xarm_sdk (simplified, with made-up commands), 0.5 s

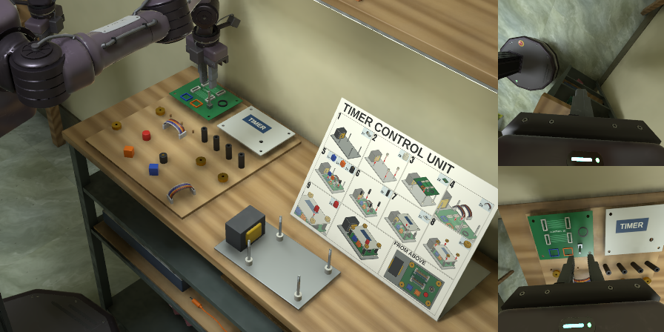R 628 -143 118, 0 0 -100, -16 -99 0, 25. L 454 253 136, 0 -1 -100, 96 29 0, 0. Base. Camera -636 -1239 1307, 59 45 -66, 61 -80 0
right.set_servo_cartesian([628.5, -143.3, 118.2, -179.9, 0.1, -8.9])
right.set_gripper_position(191)
left.set_servo_cartesian([454.0, 252.9, 136.3, -179.8, 0.4, 106.7])
left.set_gripper_position(0)
base.move(0.0, 0.0, 0.0)

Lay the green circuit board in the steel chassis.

right.set_servo_cartesian([632.2, -139.9, 111.0, -179.9, 0.0, -9.5])
left.set_servo_cartesian([453.6, 251.7, 136.9, -179.8, 0.3, 106.7])
left.set_gripper_position(1)
